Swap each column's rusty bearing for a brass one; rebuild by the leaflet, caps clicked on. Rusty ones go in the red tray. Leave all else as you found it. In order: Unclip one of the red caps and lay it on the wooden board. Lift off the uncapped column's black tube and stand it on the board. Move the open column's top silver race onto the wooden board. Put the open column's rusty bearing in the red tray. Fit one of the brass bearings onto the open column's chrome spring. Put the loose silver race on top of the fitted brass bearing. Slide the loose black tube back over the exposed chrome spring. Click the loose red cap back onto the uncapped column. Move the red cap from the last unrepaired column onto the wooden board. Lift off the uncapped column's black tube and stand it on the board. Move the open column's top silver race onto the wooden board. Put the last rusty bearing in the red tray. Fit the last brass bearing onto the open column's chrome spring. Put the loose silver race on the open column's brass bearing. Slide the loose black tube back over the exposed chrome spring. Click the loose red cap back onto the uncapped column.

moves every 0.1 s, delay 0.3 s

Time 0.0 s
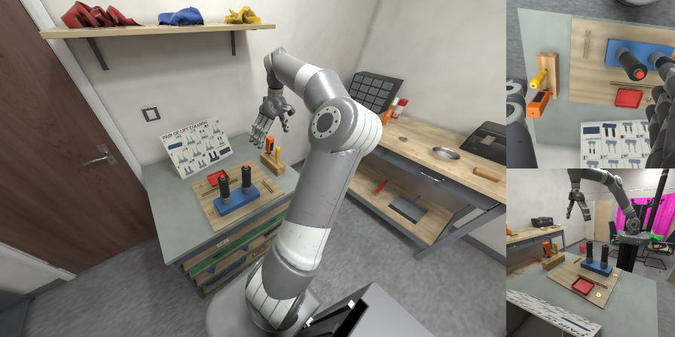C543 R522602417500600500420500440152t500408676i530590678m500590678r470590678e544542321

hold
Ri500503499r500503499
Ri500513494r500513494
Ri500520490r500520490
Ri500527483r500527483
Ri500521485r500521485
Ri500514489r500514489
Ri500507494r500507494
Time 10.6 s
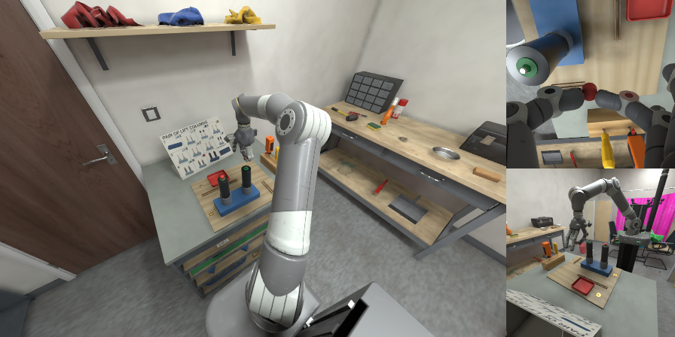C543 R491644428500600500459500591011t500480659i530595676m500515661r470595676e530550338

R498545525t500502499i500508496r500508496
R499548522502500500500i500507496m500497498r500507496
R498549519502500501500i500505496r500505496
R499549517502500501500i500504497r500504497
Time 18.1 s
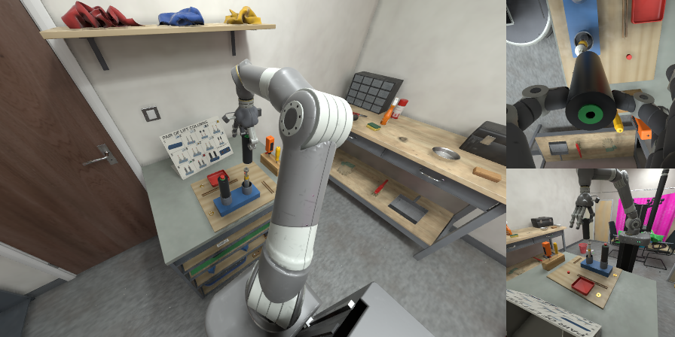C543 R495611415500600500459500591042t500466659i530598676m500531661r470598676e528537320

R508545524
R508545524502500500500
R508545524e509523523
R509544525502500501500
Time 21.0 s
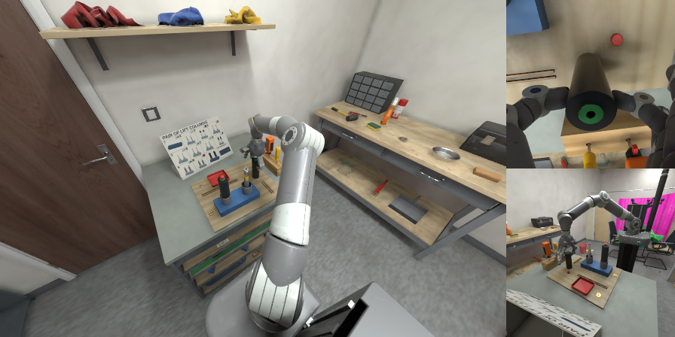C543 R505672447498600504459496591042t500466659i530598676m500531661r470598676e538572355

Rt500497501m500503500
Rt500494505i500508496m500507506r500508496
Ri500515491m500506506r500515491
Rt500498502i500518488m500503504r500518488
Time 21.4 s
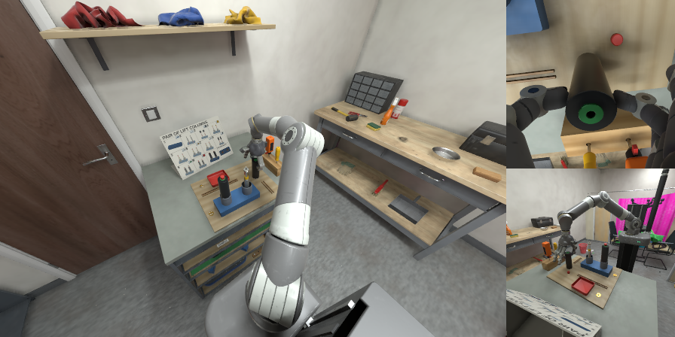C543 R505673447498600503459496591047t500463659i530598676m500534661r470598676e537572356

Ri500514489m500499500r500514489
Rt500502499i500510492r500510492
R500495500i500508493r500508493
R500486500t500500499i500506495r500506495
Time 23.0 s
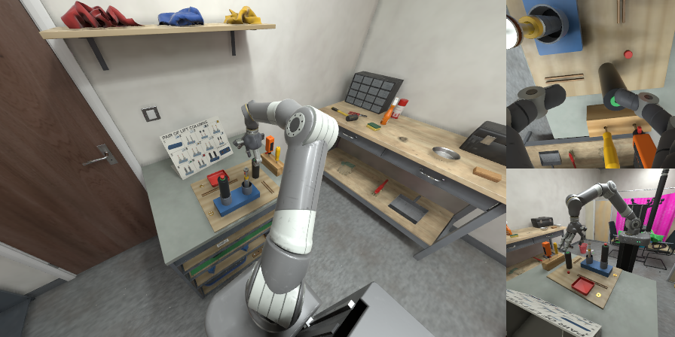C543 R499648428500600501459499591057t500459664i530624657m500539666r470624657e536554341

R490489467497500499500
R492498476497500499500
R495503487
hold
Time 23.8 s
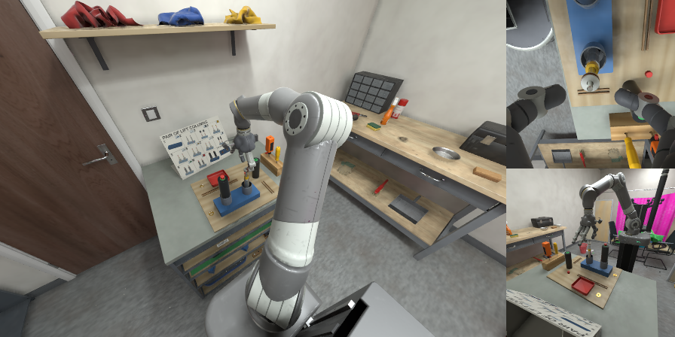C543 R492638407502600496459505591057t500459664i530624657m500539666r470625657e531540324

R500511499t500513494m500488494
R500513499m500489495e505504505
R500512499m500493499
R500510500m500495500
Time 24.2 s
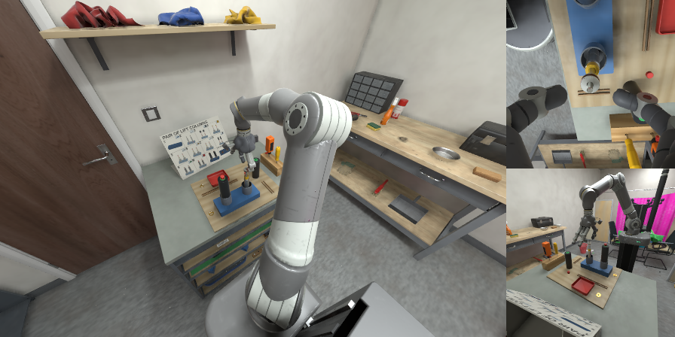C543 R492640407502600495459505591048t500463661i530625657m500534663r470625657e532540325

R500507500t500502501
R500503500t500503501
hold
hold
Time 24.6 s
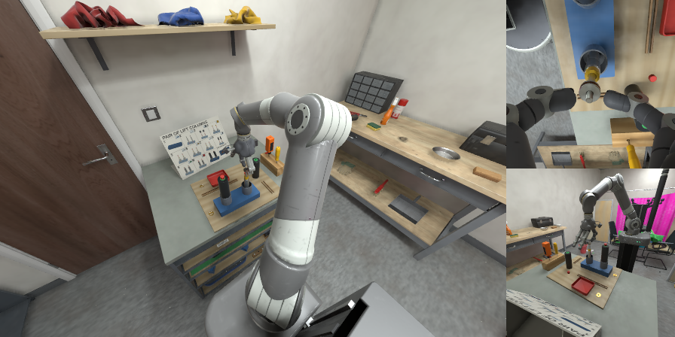C543 R492645406502600495459505591029t500472657i530625657m500524660r470625657e533542327

hold
Rt500504500m500495500
hold
Rt500504500m500495500
Rt500504500m500495500
Rt500499499m500499499
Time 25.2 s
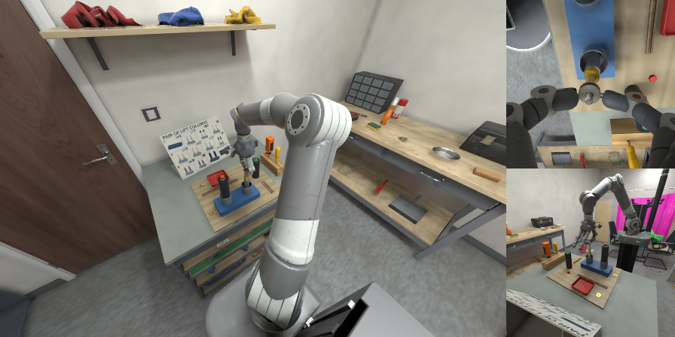C543 R492646406502600495459505591024t500475658i530625657m500523660r470625657e533542327

Rt500501498i500497503m500496498r500497503
Ri500493506m500495497r500493506
Rt500503499i500493506m500495498r500493506
Ri500492506r500492506
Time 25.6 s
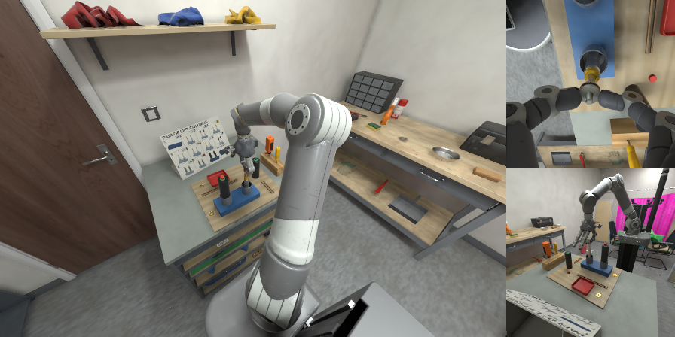C543 R492645406502600495459505591018t500477659i530625657m500519661r470625657e533542327

Ri500492506r500492506
Rt500504498i500492506r500492506
Ri500492505r500492505
Ri500492505m500495498r500492505
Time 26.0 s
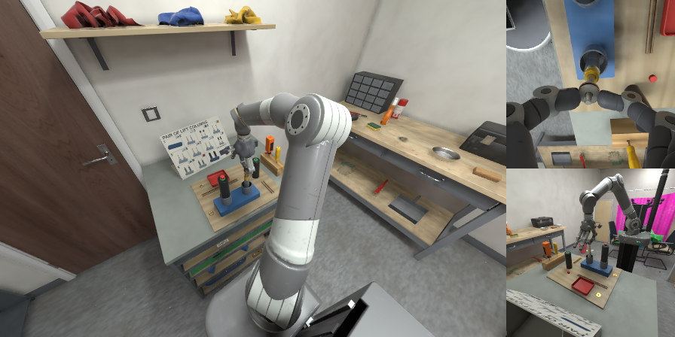C543 R492646406502600495459505591017t500477658i530617663m500518660r470617663e533542327

hold
R500497500i500494503r500494503
R500493500
R500490500
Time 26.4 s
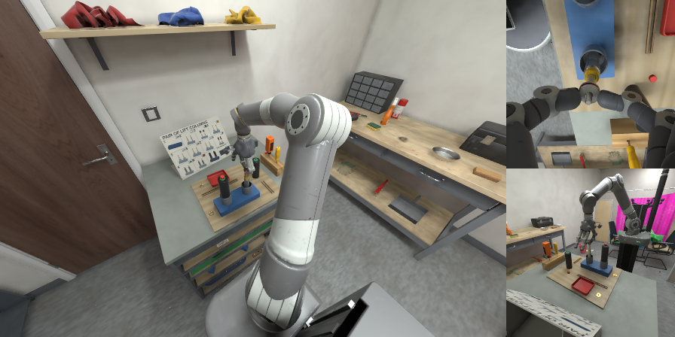C543 R492646406502600495459505591017t500477658i530607670m500518660r470607670e533542327

R500490500i500498501r500498501
R500489500
R500486500
R500488500
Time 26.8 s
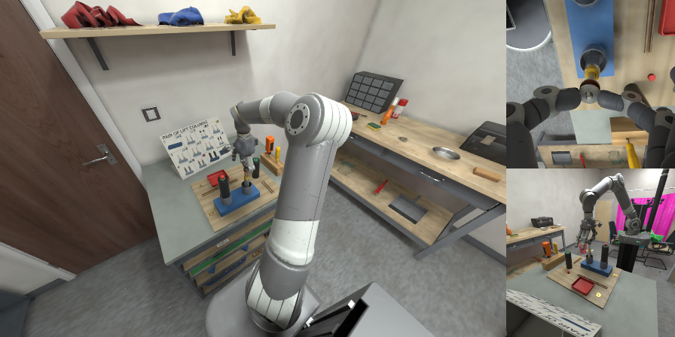C543 R492643406502600495459505591017t500477658i530601673m500518660r470601673e533541326

R500494500
hold
hold
hold
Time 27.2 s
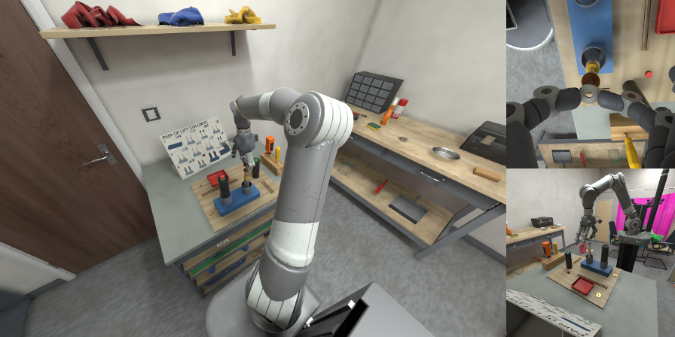C543 R492638407502600496459505591017t500477658i530600674m500518660r470600674e532540325

R501499508t500503499i500501500m500496499r500501500
R503499519i500503498m500497499r500503498
R505507531501500500500t500502499i500505497r500505497
R504516539i500507496r500507496
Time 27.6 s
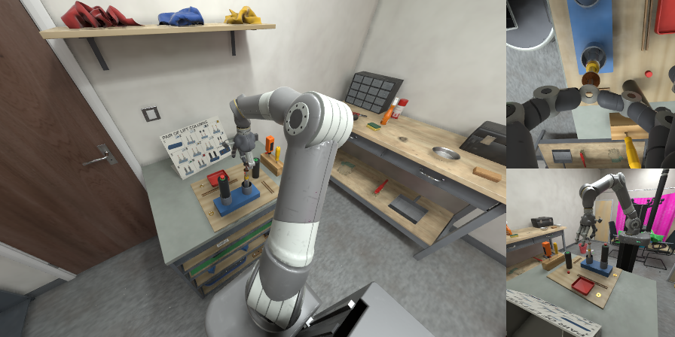C543 R492637407502600495459505591017t500477658i530600674m500518660r470600674e532540325

R503527540502500501500i500507496r500507496
R500536537i500506497m500498499r500506497e503530533
R496540532503499501500i500505497r500505497e501530531
R492543529e497530528
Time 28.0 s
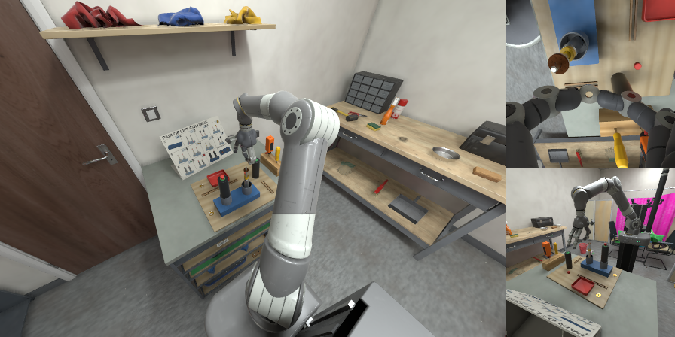C543 R494642421502600496459504591017t500477658i530606670m500518660r470606670e532547335

R488544526503500501500i500503498r500503498e494530527
R484544524e492530524
R482544523503500500500e489532524
R479543523503500501500
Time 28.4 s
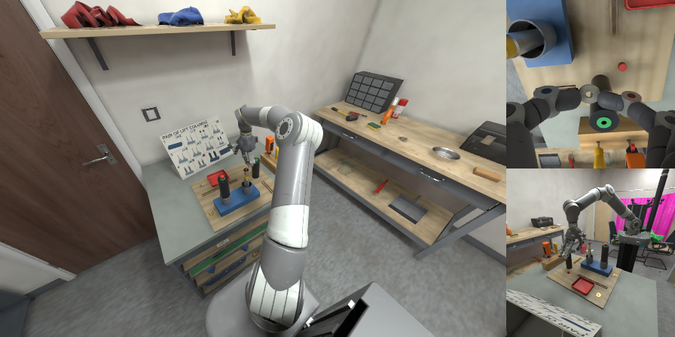C543 R491662437500600498459502591017t500477658i530612667m500518660r470612667e531565352

R477542523503500501500
R477541522503500501500i500501499r500501499
R481538517
R487533511503500501500
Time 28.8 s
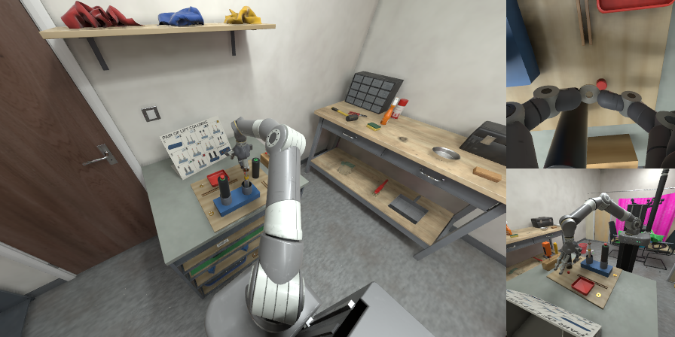C543 R484679446500600500459500591017t500477658i530614666m500518660r470614666e526576360

R494524505
R498515501
R499507500
R500502500
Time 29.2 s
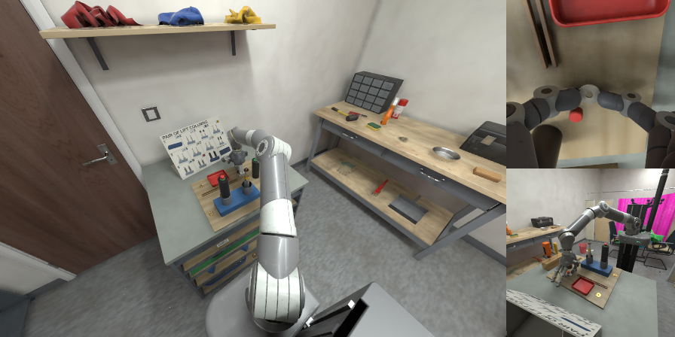C543 R477695452499600502459498591017t500477658i530615665m500518660r470615665e519590367

hold
hold
R500499500t500501499
R500496500t500501500m500499500
R500491499t500499500m500501500
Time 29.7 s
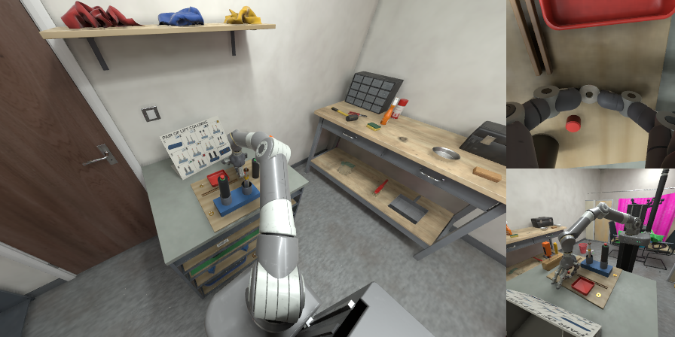C543 R476698452498600503459497591017t500477658i530615665m500518660r470615665e518592368

R499485498500501500500t500498500m500503500
R498475491499504500500t500496500m500504500
R497466482499507500500t500498500i500504497m500505500r500504497e507472489
R497461475499508500500i500507495m500503500r500507495e509465484
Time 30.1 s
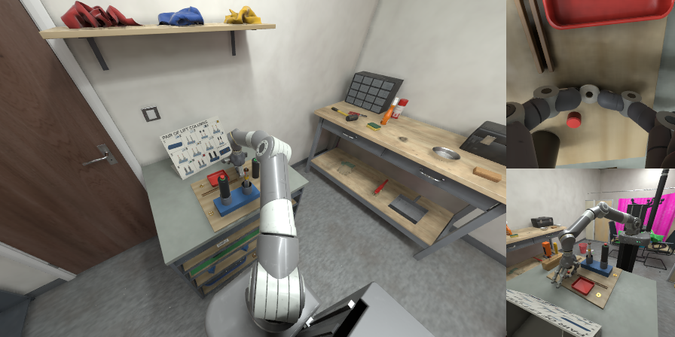C543 R476695452498600503460496591018t500477658i530615665m500518660r470615665e519591368

R497460470498509500500i500508494r500508494e507462480
R496459469498509500500i500505496r500505496e506463478
R497458470498509500500i500503497r500503497e505465477
R501458471498509499500e504467476
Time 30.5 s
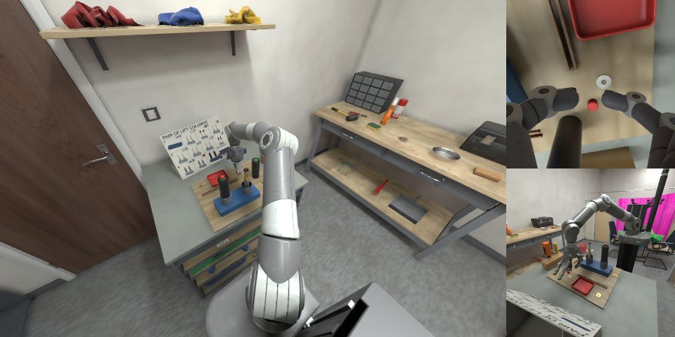C543 R475680444499600503470497595025t500474658i530620661m500523660r470620661e521579362

R503458472498510500500
R507458473497510500500i500504497r500504497
R511458472497509500500
R516461472498509500500i500502498r500502498
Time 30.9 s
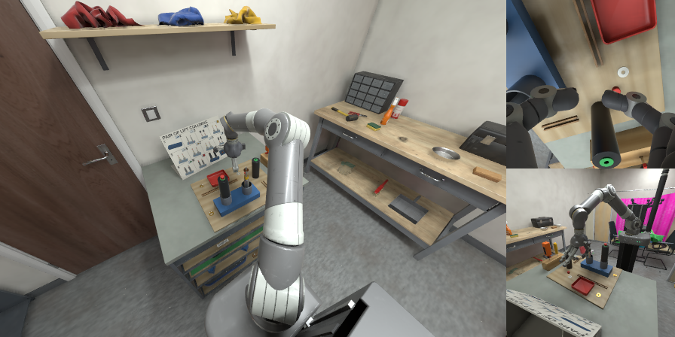C543 R475662430499600502483498599025t500474658i530622660m500523660r470622660e524562351

R522465472498509499500i500501499r500501499
R527473471497509499500
R528482472497508500500e509481470
R523492479498506500500e508488478
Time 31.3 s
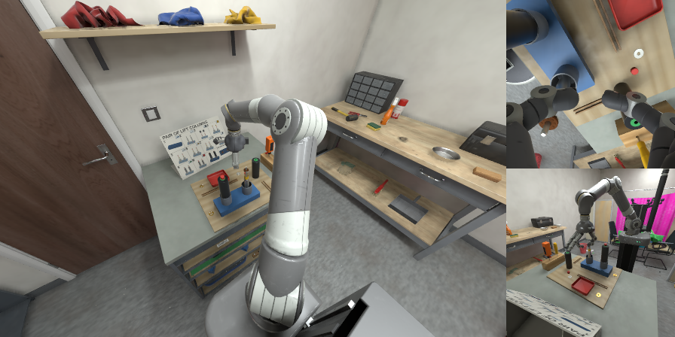C543 R481644418499600500498500600025t500474658i530625657m500523660r470625657e527548337

R516500486499504500500e504494487
R506502494499502500500e502498495
R502501498
R501500500
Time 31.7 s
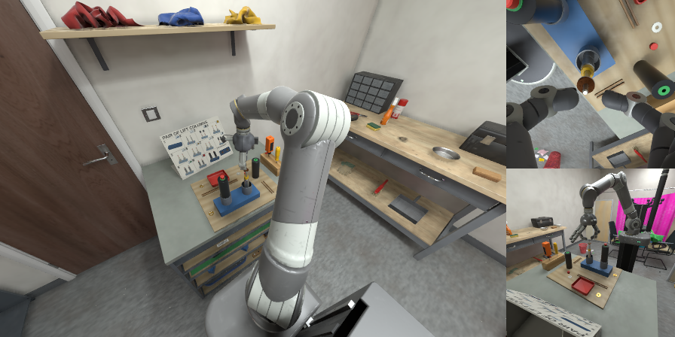C543 R491638408499600498509502600025t500474658i530625657m500523660r470625657e529539324

hold
R500501500
R500506500
R500512501
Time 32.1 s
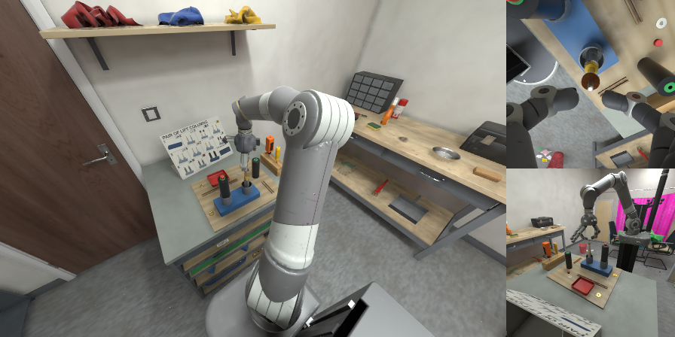C543 R492638406499600498510502599025t500474658i530625657m500523660r470625657e530538322

R500515501
R500514500
R500511499
R500507499
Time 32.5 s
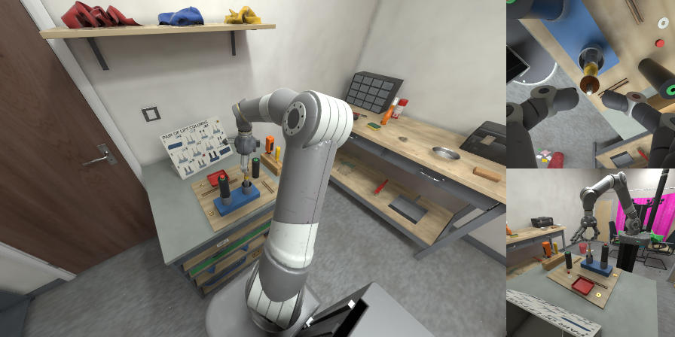C543 R492642407499600498510502599025t500474658i530625657m500523660r470625657e531539323

R500504500
R500501500
hold
hold
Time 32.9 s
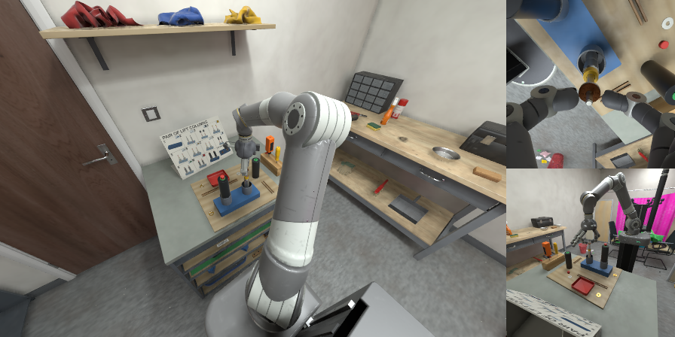C543 R492646407499600498510502599025t500474658i530625657m500523660r470625657e531540325

Rt500504500m500495500
Rt500505500
Rt500505500m500495500
Rt500499500m500499500
Rt500500499i500498502m500496498r500498502
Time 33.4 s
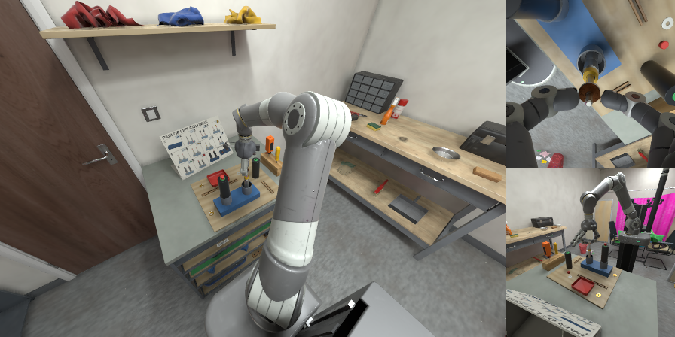C543 R492646406499600498510502599021t500476658i530625657m500521660r470625657e531540325

Rt500502498i500493506m500495497r500493506
hold
Rt500504498i500492506m500495498r500492506
R500499500i500492506r500492506
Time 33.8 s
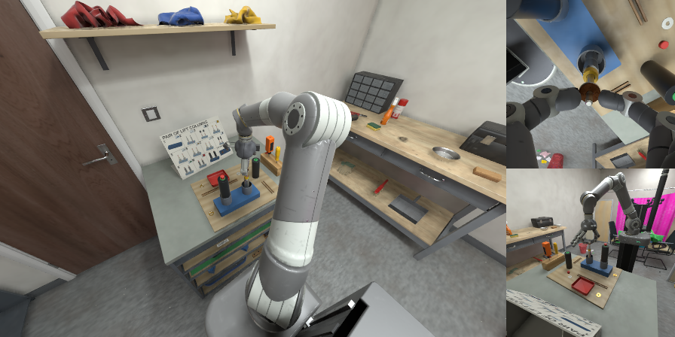C543 R492646406499600498510502599019t500477658i530624658m500519660r470624658e531540325

R500495500i500492506r500492506
R500490500i500492505r500492505
R500487500i500492505r500492505
R500486500
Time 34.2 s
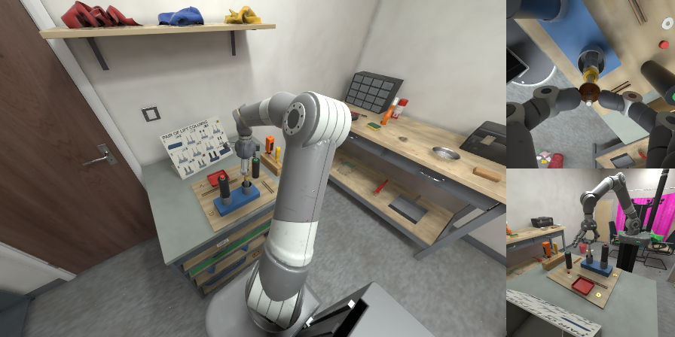C543 R492645406499600498510502599018t500477658i530613667m500519660r470613667e531540324

R499485501i500493504r500493504
R497485502499501500500
R490491507499502500500
R481499513500503499500
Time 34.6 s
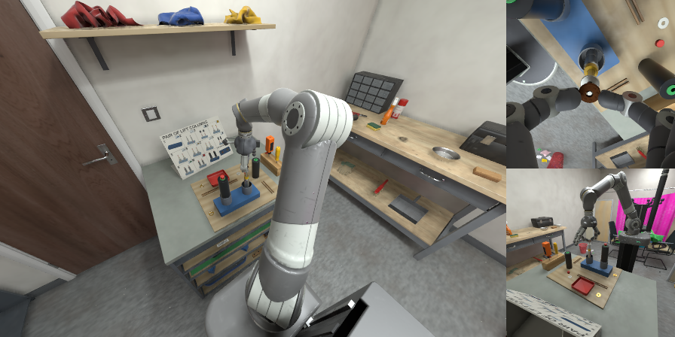C543 R492639407499600498510502599018t500477658i530604672m500519660r470604672e530538322

R472509520501505499500e493515527
R465517524501506500500
R465525525501506500500
R466530524501506500500
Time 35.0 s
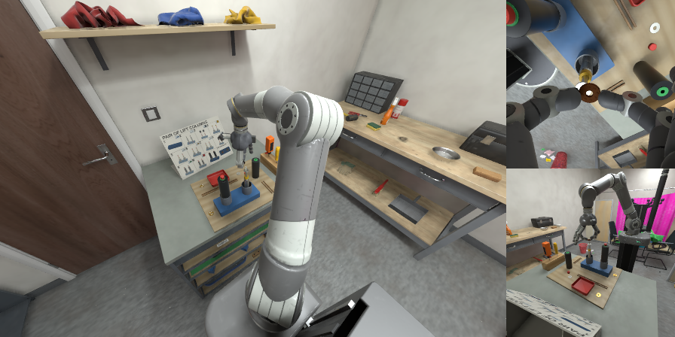C543 R484638412500600498515502599018t500477658i530601674m500519660r470601674e527542329

R468533522501506500500
R470535521501507500500
R472537520502507500500
R472539519502506501500e484529524
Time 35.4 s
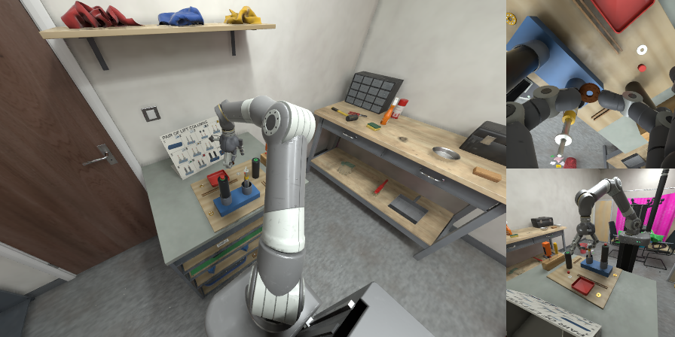C543 R471649421500600497523503597018t500477658i530601674m500519660r470601674e522551341

R474540518502506501500e484531523
R475540518502507500500e481532521
R476538517502506500500
R477534516502506500500
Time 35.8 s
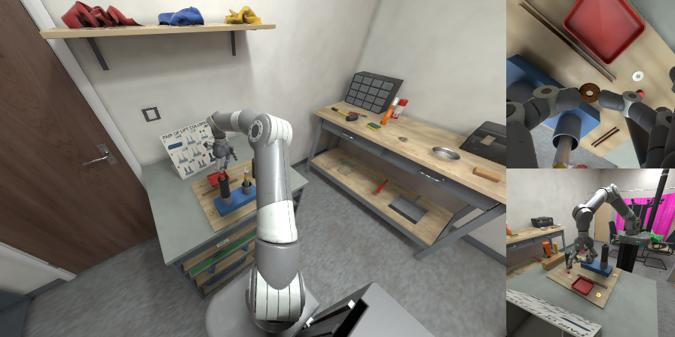C543 R459666430500600498533502594018t500477658i530601674m500519660r470601674e513564353

R483526512501505501500
R490517508501503501500
R496507504
hold
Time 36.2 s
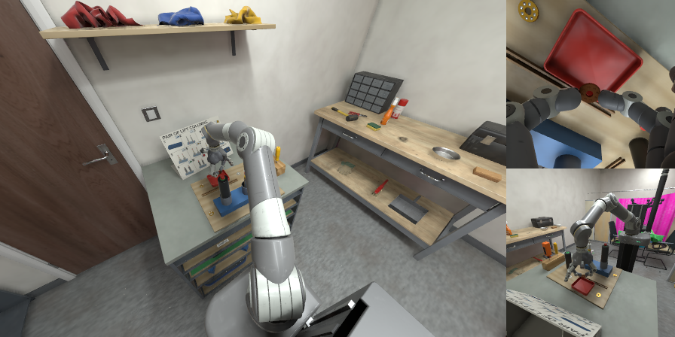C543 R448682437501600499542501591018t500477658i530601674m500519660r470601674e503578361

R500500500
R500500500501500500500
hold
hold
